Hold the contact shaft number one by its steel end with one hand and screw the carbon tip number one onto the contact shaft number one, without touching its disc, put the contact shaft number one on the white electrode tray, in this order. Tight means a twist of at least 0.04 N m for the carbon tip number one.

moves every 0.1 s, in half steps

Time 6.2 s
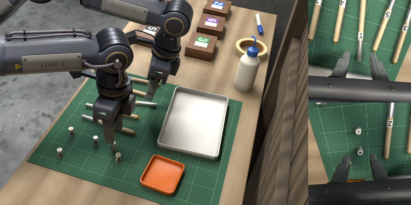C542 R487669406500600500531500595038e411606385 L507671447479598502512500599038e443602461

hold
hold
R496522499500500500490 L492518501500500500491
R496542499 L488538500
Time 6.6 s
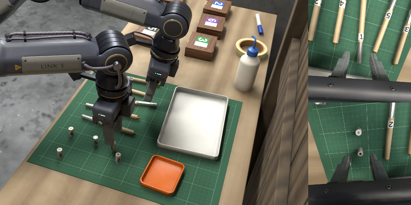C542 R487672406500600500531500595038e411605385 L506674447479598502512500599038e442601461

R498546500 L489544502
R498534500 L492534501
R496526499 L492526501500498500500
R496520499 L492518499
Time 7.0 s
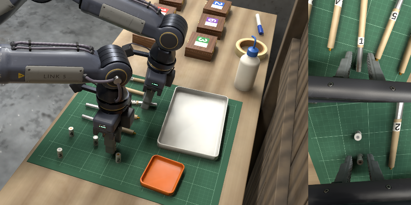C542 R487679406500600500531500595028e412607386 L505680447479598502511500599029e443602462

R498510500 L494510499
L496502499
hold
hold
R496498499502500500472 L498498500500500500472
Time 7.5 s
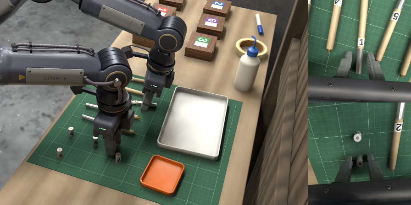C542 R487681406500600500531500595028e412608386 L505682447479598502511500599029e443602462

hold
R498498498500500500500
hold
hold
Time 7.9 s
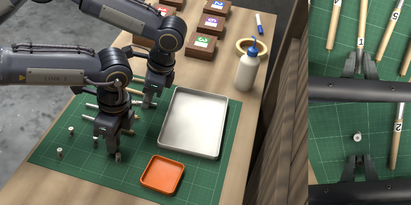C542 R487681406500600500531500595011e412608385 L505682447479598502511500599012e443602462

hold
hold
hold
R496488499 L496490499
R496468499 L496476499
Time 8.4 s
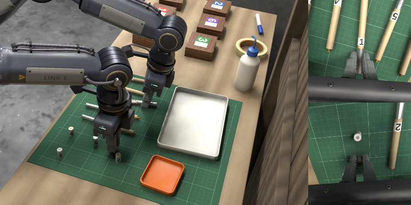C542 R487680406500600500531500595011e412608385 L505681448479598502511500599011e443602462

R492446501500498498500 L492458499
R485432504500496498500 L486446500
R483438507503490492500 L479448503500494502500
R489462506509482485500 L479466503497484506500
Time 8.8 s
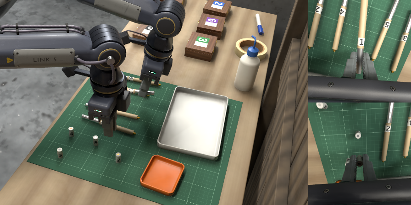C542 R485668407503600501528498596011e408601385 L502672448479598502510501600011e440597463

R493480505511474482500 L480482501495478507500
R495486505512470480500 L482490499494474509500
R495486507510470477500 L484490499494472511500
R493484507510472477500 L484490499494472511500
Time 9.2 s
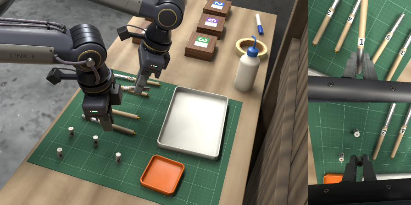C542 R484665409518598512504487599011e401590379 L499669448472596492488505599011e439597465

R493484507510472479500 L484492497494472509500
R493484505512472480500 L482492497492472509500
R491482507512472480500 L482492499492472511500
R489480506512472480500 L482492499494474511500
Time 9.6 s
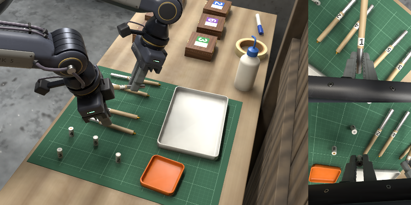C542 R483661411528593524481481596011e396584372 L496668448468593481468508594011e438596468

R488480508512470478500 L482492499494472511500
R488480508512470478500 L480490499494472509500
R488480510510472479500 L480490499492472509500
R486480510512472480500 L480492501492472509500
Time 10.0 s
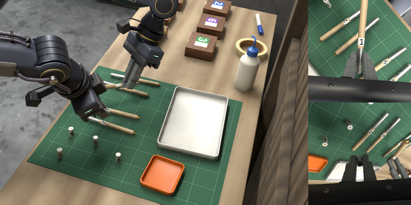C542 R481657413536585538457478588011e392580362 L492666448466589470448509585011e436594472

R486480510512472480500 L480492501494472511500
R486480508512470480500 L480490499494472511500
R486478510512470480500 L480490499492472511500
R484480509512470480500 L480492501492472509500
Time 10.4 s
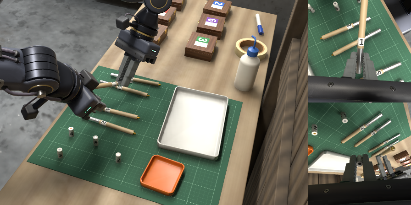C542 R478653415538576553437480575011e391581351 L488665448467585458431509572011e433592475

R484478509512472478500 L482492501494472509500
R485478507512472478500e502514454 L482490499494474509500
R484478507512470480500e504520454 L482490499492474511500
R484480509512472480500e509526451 L480490501492472511500
